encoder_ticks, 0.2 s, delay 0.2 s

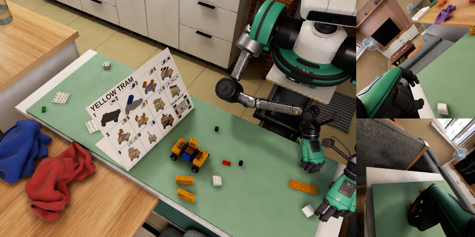R joints 57 7 -76 109 25 -81 44, 368 170 29, 0 0 -100, 72 69 0, 17, tips 15 24 125, 15 68 126, 7 43 74, -10 40 66, -21 39 60. L joints 96 61 -83 105 65 -67 45, 582 235 163, 0 -1 -100, -100 6 0, 39, tips 15 -20 125, 24 -74 126, 6 -74 126, -10 -40 66, -21 -39 59. Torso joints 217. Base. Camera 1104 48 1017, -52 -34 -78, -54 84 0
2695,2131,1186,3286,2333,1121,2544,17,15,24,125,15,68,126,7,43,74,-10,40,66,-21,39,60,3146,2744,1106,3245,2789,1286,2558,39,15,-20,125,24,-74,126,6,-74,126,-10,-40,66,-21,-39,59,217,0,0,2048

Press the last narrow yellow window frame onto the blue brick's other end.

2695,2131,1186,3286,2333,1121,2543,0,17,45,118,18,45,118,7,43,71,-10,40,63,-21,39,57,3145,2744,1106,3245,2789,1287,2558,39,15,-20,124,24,-74,125,6,-74,125,-10,-40,66,-21,-39,60,217,0,0,2048
